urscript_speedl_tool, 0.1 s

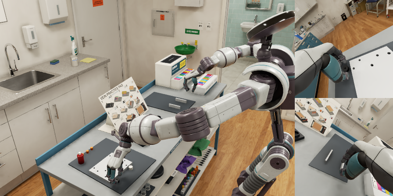R 314 859 1887, 0 100 -1, -83 0 56, 24, tips 21 35 153, 30 80 155, 6 80 154. L -187 977 1058, 0 100 0, 44 0 90, 35, tips 21 -30 153, 34 -86 155, 9 -86 154. Base. Camera 1023, -1 44 90, 100 3 0

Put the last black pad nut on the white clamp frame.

speedl(in_tool([0.000, 0.000, 0.000, 0.00, 0.00, 0.00]), a=5) # right
rq_move(202) # right
set_thumb([0.000, 0.000, 0.000]) # right
set_index([0.000, 0.000, 0.000]) # right
set_middle([0.000, 0.000, 0.000]) # right
speedl(in_tool([0.000, -0.001, 0.037, 0.00, 0.00, 0.00]), a=5) # left
rq_move(180) # left
set_thumb([0.000, 0.000, 0.000]) # left
set_index([0.000, 0.000, 0.000]) # left
set_middle([0.000, 0.000, 0.000]) # left
set_base([0.000, 0.000, 0.00])
